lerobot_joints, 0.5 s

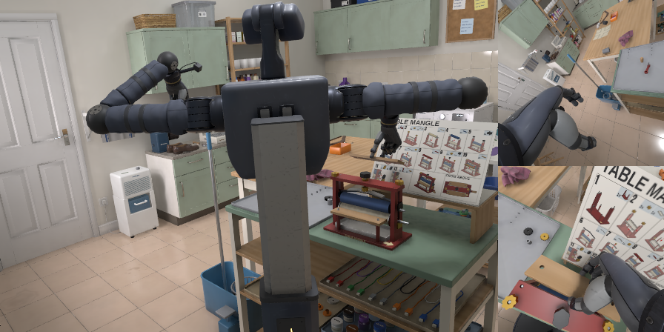R joints 80 97 -89 127 -105 67 -93, 380 -384 289, -10 47 -88, 63 -65 -42, 31, tips 17 13 124, 15 74 125, 6 45 63, -10 43 56, -22 42 51. L joints 78 84 -41 128 86 -93 42, 410 346 512, 0 1 -100, -100 0 0, 75, tips 15 -2 125, 24 -92 125, 6 -92 126, -10 -40 66, -21 -40 59. Torso joints 903. Base. Camera -1141 20 701, 96 6 -26, 4 -100 -8
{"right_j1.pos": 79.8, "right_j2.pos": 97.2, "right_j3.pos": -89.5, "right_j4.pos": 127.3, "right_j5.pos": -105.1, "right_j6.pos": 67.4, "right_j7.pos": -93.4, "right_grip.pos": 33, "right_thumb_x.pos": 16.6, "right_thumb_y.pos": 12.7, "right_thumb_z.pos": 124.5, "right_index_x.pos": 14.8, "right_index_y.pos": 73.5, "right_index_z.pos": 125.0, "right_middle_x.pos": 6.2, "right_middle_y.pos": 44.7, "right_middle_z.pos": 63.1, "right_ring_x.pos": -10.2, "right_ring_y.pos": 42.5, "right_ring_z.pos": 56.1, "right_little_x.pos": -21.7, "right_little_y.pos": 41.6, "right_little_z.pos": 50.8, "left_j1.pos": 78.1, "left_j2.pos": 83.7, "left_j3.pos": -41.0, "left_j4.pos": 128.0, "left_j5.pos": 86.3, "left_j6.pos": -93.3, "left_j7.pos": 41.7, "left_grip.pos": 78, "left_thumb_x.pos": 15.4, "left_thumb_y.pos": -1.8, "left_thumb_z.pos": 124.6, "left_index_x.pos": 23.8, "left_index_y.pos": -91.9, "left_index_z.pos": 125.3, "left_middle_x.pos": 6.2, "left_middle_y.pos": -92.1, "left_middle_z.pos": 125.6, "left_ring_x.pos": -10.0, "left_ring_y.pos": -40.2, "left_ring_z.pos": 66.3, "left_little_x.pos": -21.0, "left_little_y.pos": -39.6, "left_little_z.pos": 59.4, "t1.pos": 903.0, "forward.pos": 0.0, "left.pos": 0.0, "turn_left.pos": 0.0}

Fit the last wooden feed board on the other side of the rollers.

{"right_j1.pos": 69.8, "right_j2.pos": 92.8, "right_j3.pos": -97.8, "right_j4.pos": 122.1, "right_j5.pos": -117.5, "right_j6.pos": 52.1, "right_j7.pos": -87.7, "right_grip.pos": 17, "right_thumb_x.pos": 17.4, "right_thumb_y.pos": 37.1, "right_thumb_z.pos": 120.2, "right_index_x.pos": 18.2, "right_index_y.pos": 51.1, "right_index_z.pos": 119.3, "right_middle_x.pos": 6.2, "right_middle_y.pos": 44.2, "right_middle_z.pos": 63.2, "right_ring_x.pos": -10.3, "right_ring_y.pos": 42.8, "right_ring_z.pos": 56.0, "right_little_x.pos": -21.1, "right_little_y.pos": 41.0, "right_little_z.pos": 51.0, "left_j1.pos": 78.1, "left_j2.pos": 83.8, "left_j3.pos": -40.9, "left_j4.pos": 128.1, "left_j5.pos": 86.3, "left_j6.pos": -93.3, "left_j7.pos": 41.7, "left_grip.pos": 78, "left_thumb_x.pos": 15.4, "left_thumb_y.pos": -1.7, "left_thumb_z.pos": 124.6, "left_index_x.pos": 23.8, "left_index_y.pos": -91.9, "left_index_z.pos": 125.2, "left_middle_x.pos": 6.2, "left_middle_y.pos": -92.2, "left_middle_z.pos": 125.6, "left_ring_x.pos": -10.0, "left_ring_y.pos": -40.3, "left_ring_z.pos": 66.0, "left_little_x.pos": -21.4, "left_little_y.pos": -39.5, "left_little_z.pos": 58.7, "t1.pos": 903.0, "forward.pos": 0.0, "left.pos": 0.0, "turn_left.pos": 0.0}
